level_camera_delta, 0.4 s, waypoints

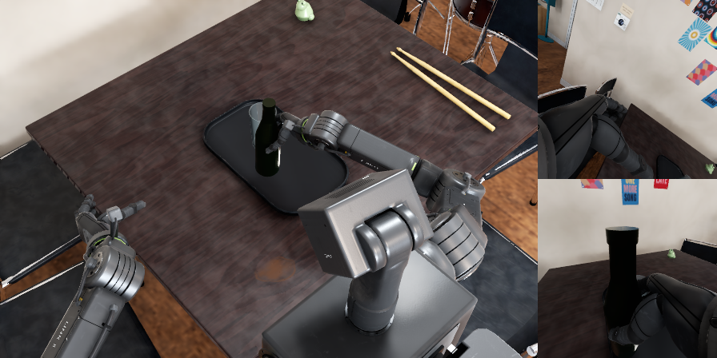R -6 1183 1074, -66 75 -4, -5 0 100, 53, tips 13 9 105, 17 74 105, 3 75 105, -11 70 102, -23 70 91. L -271 933 700, 31 35 88, 95 -21 -25, 81, tips 13 10 103, 18 -89 104, 3 -89 105, -11 -90 102, -24 -88 86. Camera 1365, 0 78 63, 100 1 0

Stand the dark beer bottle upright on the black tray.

R554542558501518499486t500509499i500495500m501496500r500498500l500500500 L500500500500500500500
